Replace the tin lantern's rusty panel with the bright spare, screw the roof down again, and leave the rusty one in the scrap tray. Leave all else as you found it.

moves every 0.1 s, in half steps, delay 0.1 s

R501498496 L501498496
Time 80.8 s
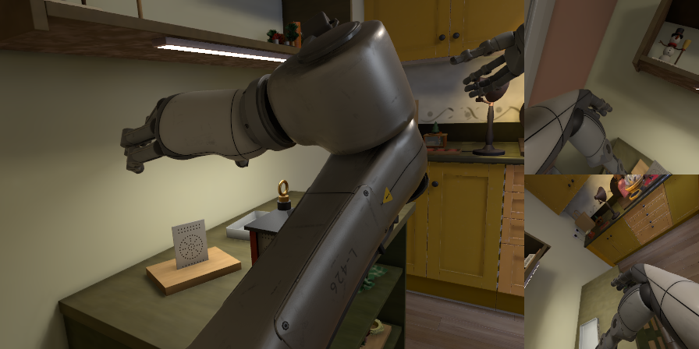C511 R608490452422533552562544565104t509490633i525612635m507613635r489613631e708487425 L477512361476546586597517518104t509510633i525388635m506387635r489387631e481553266

hold
Rr500489501
Rr499455493
R501498498i501500500r499436468
Rr500445443
Rr501474448
hold
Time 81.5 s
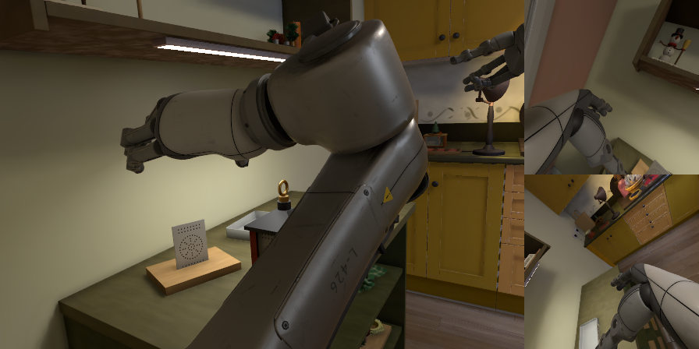C511 R608489452422534552562544565104t509490633i526612635m507613635r488549601e708487425 L477512361476546586597517518104t509510633i525388635m506387635r489387631e481553266

hold
hold
Rr500500499 Lt500502500i500497499m500499500
Lt499509497i500488495m500493497r500497499
Lt498519490i500479487m500484490r500492495
Lt497524485i500475480m500476483r500482488
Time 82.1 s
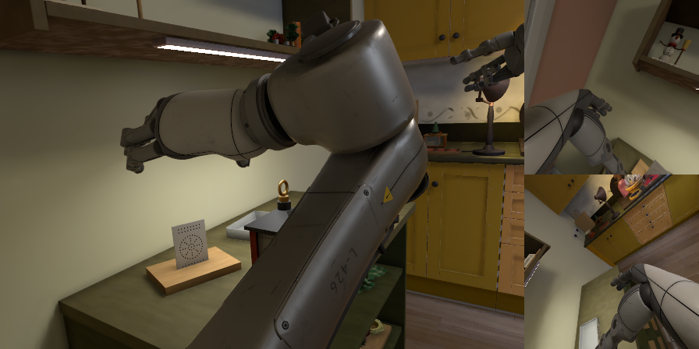C511 R608489452422534552562544565104t509490633i526612635m507613635r489544572e708487425 L477512361476546586597517518104t508513632i525384634m507386635r489386631e481553266

Lt498520486i500481482m500477482r500475481
Lt499512490m500488488r500482485
Li500495495m500493492
Lr500494494
hold
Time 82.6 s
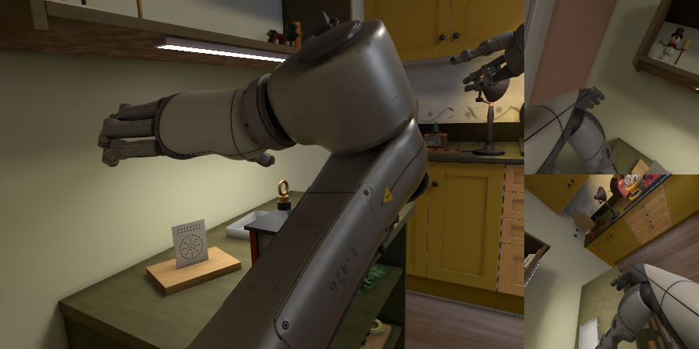C511 R608489452422534552562544565104t509490633i526612635m507613635r489544571e708487425 L477512361476546586597517518104t506539615i525358613m507360614r489361612e481553266

B501495498
B504483493
B508467487
L507498511 B512454482
B513449479
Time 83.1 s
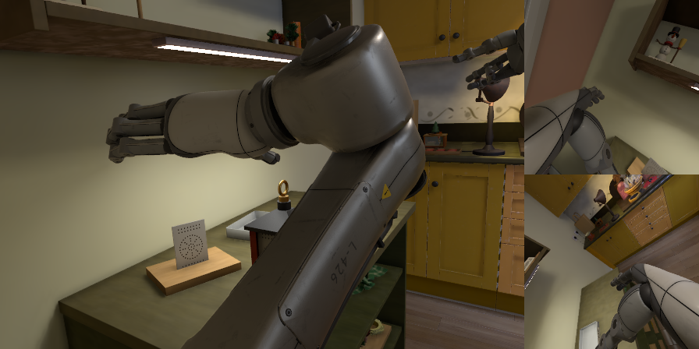C511 R612489456423533554564543564104t509490633i526612635m507613635r489544571e713486430 L480512367478545586597517516104t506539615i525357612m507357612r488357608e483553274

B512453480
B508464485
B505481492
hold
hold
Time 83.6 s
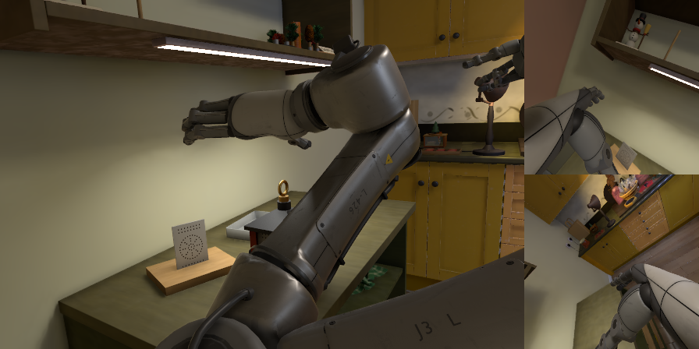C511 R630490480426534558567544560104t509490633i526612635m507613635r489544571e727486444 L493512398482546587598518511104t506539615i525357612m507357612r489357608e489553302

hold
hold
hold
hold
hold
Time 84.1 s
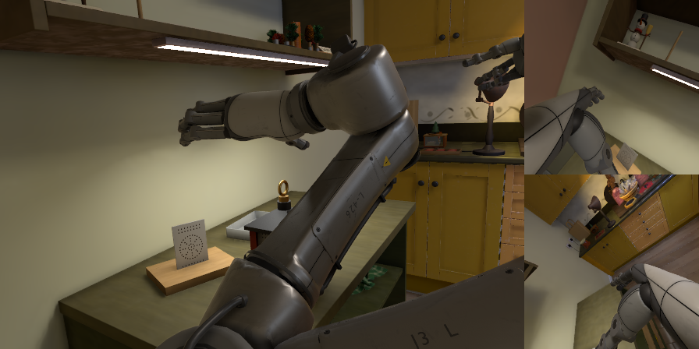C511 R629490478426534558567544560104t509490633i526612635m507613635r489544571e727487444 L492512397482546587598517511104t506539615i525357612m507357612r489357608e488553302

hold
R494498493496496500500t501504501i500497501m500498500 L498502495t500499501i500504504m500502503r500503503
R489502496490492503500t501507501i500495501m500495500 L499504497t500495503i500507506m500506506r500506506
R481506495481488506500i500495500 L499510497503502499500t501492507i500510509m500509509r500509509
R471508492471484509500t501504500m500495500 L497516497504504500500t501490509i500511509m500511509r500510509
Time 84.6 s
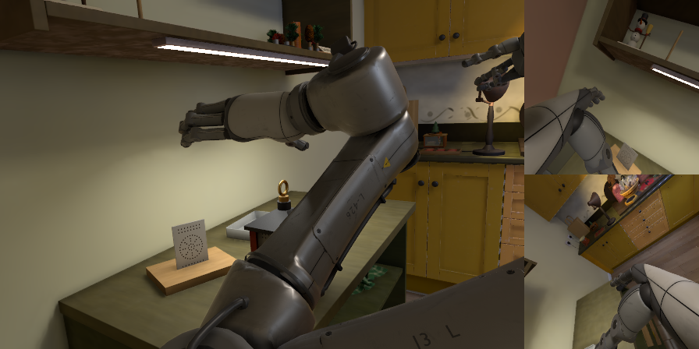C511 R628490478424535555565546560100t509494634i526610636m507611635r489544571e727487444 L492513397482546587598517511104t506538616i525361615m507359615r489359611e489553302

R458510487460478511500t500502499i500497499m500495500 L495524496505506498500t501489508i500510508m500511509r500511509
R450514486450474514500t500504500i500499500m500497500 L492528497505506498500t500490507i500505503m500503502r500506505
R443516486445474516500t500518501i499491501m500491500r500500498 L492532499506508496500t500502499i500501500m500500501r500501501
R443518486443478517500t500504501i500497501m500498500r500499500 L494532500504508495500t500501500i500502502m500502502r500502501
R442520485440482518500t499496500i500499500m500501500r500500501 L494532498505508493500t500501499m500504503
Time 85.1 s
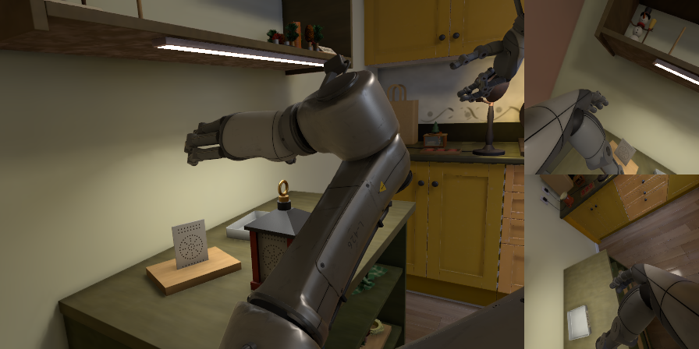C511 R616494474413541526549572549085t511502634i526604636m506603635r489544571e725487447 L490519397488542590599515506104t507524627i525372624m507370624r489371622e492561295

R442520483438488518500i500504499m500504500r500500501 L496532500505510493500e518528468
R442520483436492517500t499494499 L495532502507510494500t499496502i500503502m500503501r500501501e518528468
R443520481436496517500i500501500 L495530502507510494500t499482507i500511504m500506502
R443522481434500516500 L495532502505510491500t500499500i500499500m500499500
R441522480435504514500 L495532502505510491500m500498500
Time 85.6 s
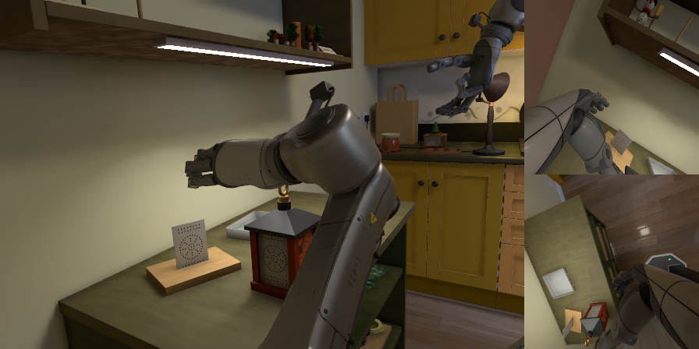C511 R601499469406533497533594506089t510499634i525604635m506604635r489543571e718487455 L489527398498539592600509499104t507521628i525377628m507375627r489373623e496568288

R442522479436508513500 L494532504505510493500i500494497
R442522479436512511500 L494532504505510493500
R443520477435514508500 L496532505505510491500
R443520475436516506500 L496532505505510491500
R443520475437520504500 L495530507507512494500
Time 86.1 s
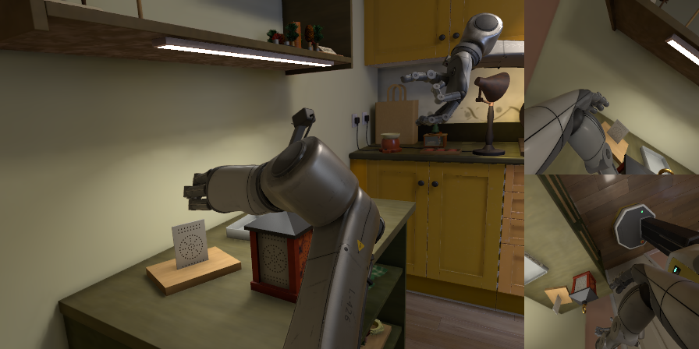C511 R586504465402518490521585451089t510498634i525603636m506604635r489543571e710488463 L488536400509535593599502490104t507523626i525375626m507374627r489373623e501575282

R443520475437522502500 L495530509507512494500e516516480
R443520475438524501500 L495530509507512494500
R442520472439526499500 L495530509507510494500
R442518472439528497500 L495532507507512494500
R442518472442528496500e465514525 L495530509506512496500
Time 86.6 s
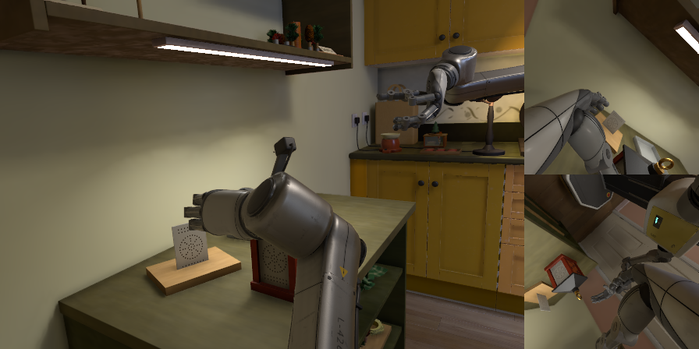C511 R570509460401514502505546411089t510498634i525603636m506604635r489543571e703492470 L487544403521530593598497479104t507524626i525375626m507374627r489373623e506580278

R442518472443528494500 L495530509506512496500
R441514470443530494500 L497530509506512496500
R440514472443532492500 L497530509506512496500
R438516471444534490500 L498530512506512496500
R438516471445534486500 L498530512505512498500
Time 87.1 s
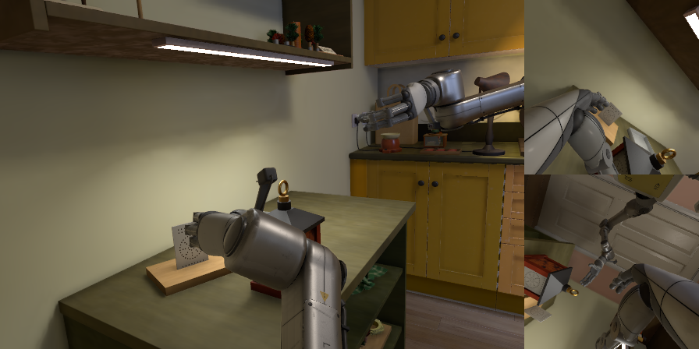C511 R555514455405525517481497402089t510498634i525603636m506604635r489543571e693497476 L487552406532524592595495468104t507524626i525375626m507374627r489373623e509583276

R438516471445536486500 L498530512505512498500
R438514473446536484500 L500530513504512500500
R437514475446538484500 L500530513504510500500
R438512473448538485500 L501528513506510500500
R436512472449538483500 L504528512506512500500
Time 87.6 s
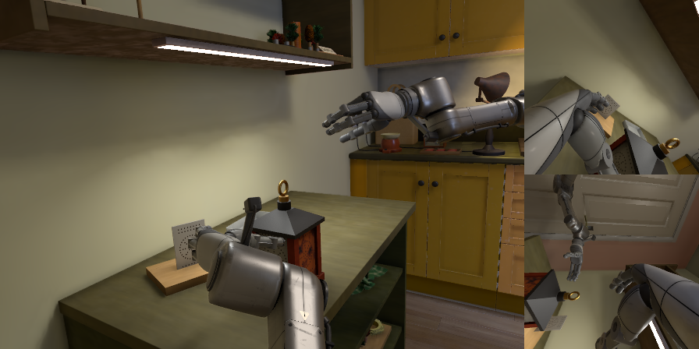C511 R539519450417549528450459424089t510498634i525603636m506604635r489543571e674516485 L486560410542520589591495458104t507524626i525375626m507374627r489373623e509583275

R433510473451538482500 L504528512504512500500
R431510473452538480500 L503528514504512501500
R431512474452540480500 L503528514504512501500
R431514474453540478500 L505528515504510501500
R430514476453540476500 L508526514504510501500
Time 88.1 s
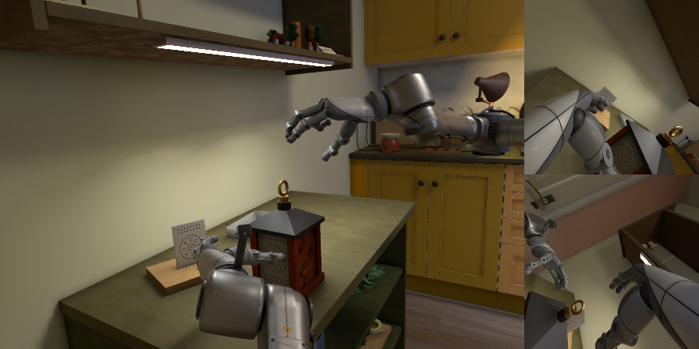C511 R522525445438574525422445468089t510498634i525603636m506604635r489543571e643528487 L487567414551516584586497448104t507524626i525375626m507374627r489373623e507581275

R434512478458538476500e391486473 L510524514504512501500
R443510481465532481500 L506520513504510501500
R453506483470526483500 L507516511502508501500
R468504488479518488500 L506510507
R481500493488512493500 L505504504499502502500
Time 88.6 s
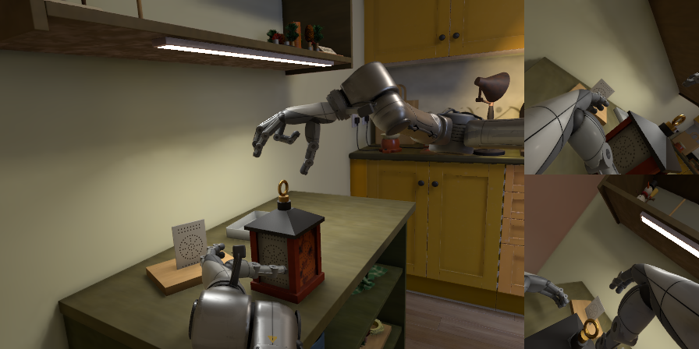C511 R506530440460591511410459511089t510498634i525603636m506604635r489543571e618526480 L489574417558513580581499441104t507524626i525375626m507374627r489373623e503576277

hold
R501498498498502499500
hold
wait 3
L504498500
R506496502 L506496500
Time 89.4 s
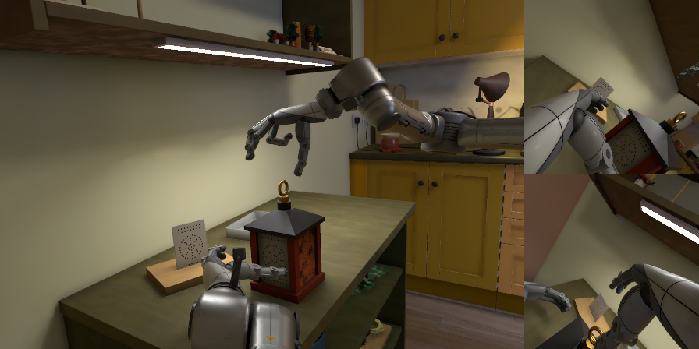C511 R504530439464593508409463519089t510498634i525603636m506604635r489543571e613525479 L489574417559514580580500440104t507524626i525375626m507374627r489373623e502575277

L506496500
hold
hold
R503498499
R503500499501500498500 L507498505
R500504500500500496500 L515498512
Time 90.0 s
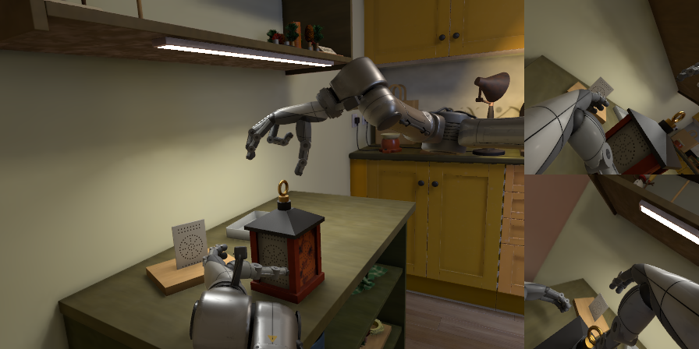C511 R504530439464593508409463519089t510498634i525603636m506604635r489543571e614525479 L490574418559514580580500440104t507524626i525375626m507374627r489373623e503576277

R495512502498500489500 L523500524
R490522505495500479500 L535504538
R487528506494500475500 L540504549502500501500
R485532505495500473500 L540504549e526542556
R485532505495500473500 L535504545t500497501i500502502m500503502r500503502e522534551
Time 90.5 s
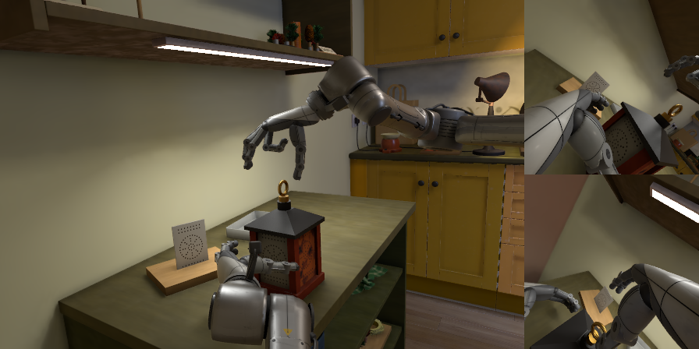C511 R502535440476597505405476519089t510498634i525603636m506604635r489543571e610522477 L496575425559514579580500440104t507524626i525375626m507374627r489373623e507583285

R486530503495500473500 L531504537t500498501i500499500m500502500e518526543
R490526503494502475500 L524502526t500492503i500503501m500503501e514518533
R493518502496502482500 L515500516t500499500i500502501m500501501e509510521
R497510501499500491500 L508500507t499497501i500503502m500501501e504504512
R499502502 Lt499492503i500506503m500503501e500500506
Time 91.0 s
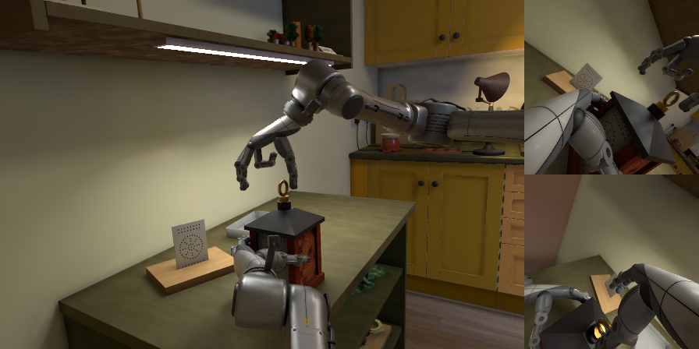C511 R500543441499600500402499521089t510498634i525603636m506604635r489543571e602519473 L502576433559513580580500440104t508518628i525377628m507376629r489376625e512590294

R502498501500500500500 Lt500501499i500500501m500501500
Lt499498500i500501500m500502500
Lt499500500r500505504
Lt499495501i500504501m500503501r500507505
Lt499495501i500504502m500503502
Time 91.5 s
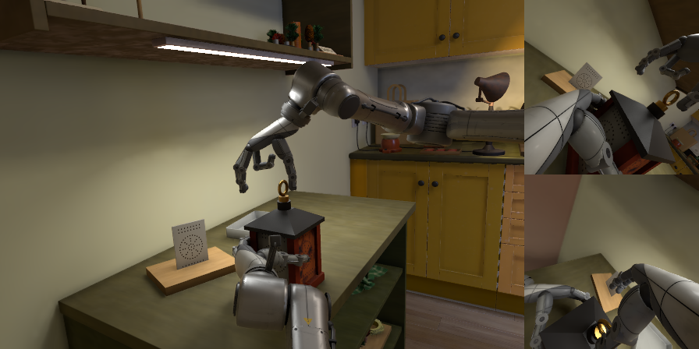C511 R499543441500600500402500520089t510498634i525603636m506604635r489543571e602518472 L502576434559513580580500440104t508517629i525379629m506379629r489377626e512590294

Lt500501500i500497499m500498500r500502501
Lt500500502m500500502r500503501
Lt499505498m500504503r500506502
Lm500509505
Lm500511504r499500500
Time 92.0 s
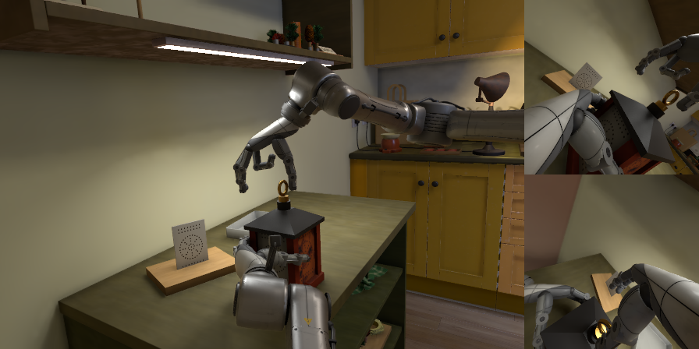C511 R499543441500600500402500520089t510498634i525603636m506604635r489543571e602518472 L502576434559513580580501440104t508516630i525377629m506380632r489384630e512590294

Lt500494502i500502501m500499499r500498499
L504498500t500485505i500506502m500498498
Lt500477506i500511504m500500499r500503501
Lt500481504r500503501
Lt499484503m500504501r500504501
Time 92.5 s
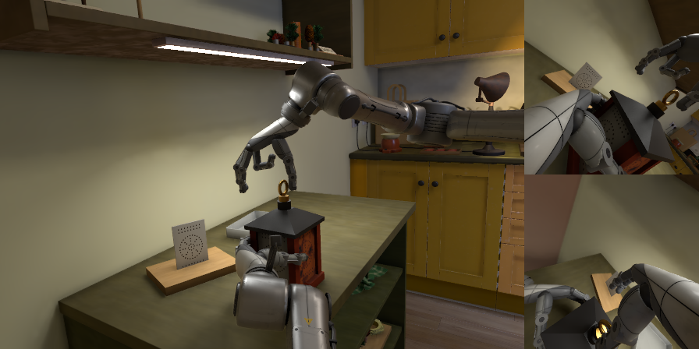C511 R499543441500600500402500520089t510498634i525603636m506604635r489543571e602518472 L503576434559513580580501440104t509510632i525381630m506385633r489384630e512590294

Lt499485503r500505501
R502498501 Lt499485502
R500498506 Lt499485502
R498498512 Lt499484502r500504501
R500498513 Lt498485502i499508503
R501498513 Lt498486502r500505501
